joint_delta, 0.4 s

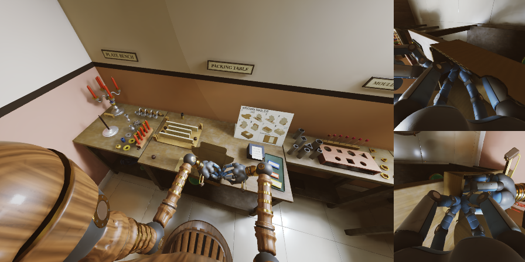R joints -39 -3 41 100 48 -96 -46, 519 -71 858, 0 71 -70, 65 53 55, 2, tips 0 -10 172, 13 4 175, 1 12 174, -7 1 170. L joints 34 -5 -40 95 41 -80 -41, 528 -34 807, 10 -70 -71, -69 46 -56, 13, tips 0 15 179, 14 0 179, 1 -18 180, -15 0 179. Torso joints 513. Base. Camera 107 18 1755, 64 16 -75, 24 -97 0

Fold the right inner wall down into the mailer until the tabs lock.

R500502497473493517488498t500500501i491496495m498491495r503499500 L499501498500500500505502t500503501i506497502m501501500r501500500 T498 B500500500
